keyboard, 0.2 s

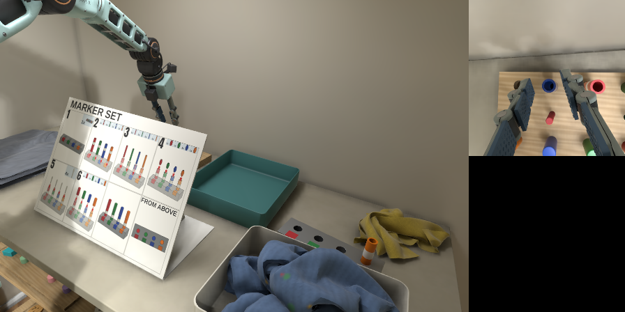R -214 371 1028, 13 90 42, 95 0 -30, 40. Base. Camera 494, 3 44 90, 100 -6 0

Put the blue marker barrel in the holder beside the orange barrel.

> f16 w1
